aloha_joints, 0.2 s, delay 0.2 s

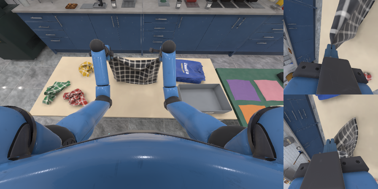R joints -8 34 98 -5 -97 97, 698 -148 326, 58 -1 -82, -82 2 -58, 2. L joints 4 34 97 3 -96 -94, 706 245 328, 58 -1 -82, -82 2 -58, 3. Torso joints 743. Base. Head 0 62. Camera 95 0 850, 47 0 -88, 0 -100 0
[0.063, 0.597, 1.696, 0.046, -1.677, -1.635, 0.03, -0.140, 0.586, 1.712, -0.089, -1.685, 1.691, 0.02, 0.743, 0.000, 0.000, 0.000, 0.002, 1.083]

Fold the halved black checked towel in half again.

[0.082, 0.626, 1.588, 0.054, -1.650, -1.652, 0.04, -0.113, 0.611, 1.614, -0.068, -1.663, 1.676, 0.04, 0.743, 0.000, 0.000, 0.000, 0.002, 1.083]
